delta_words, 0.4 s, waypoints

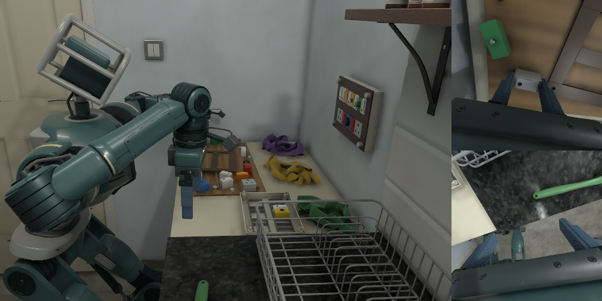R -64 368 678, 0 100 0, -6 0 -100, 110. L -93 579 1613, -1 100 0, 1 0 -100, 43. Base. Camera 617, 1 36 93, 100 -2 0

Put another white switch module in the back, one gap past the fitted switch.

L right 3 up 42 near 4 tipaway 0 close 10 B500500500
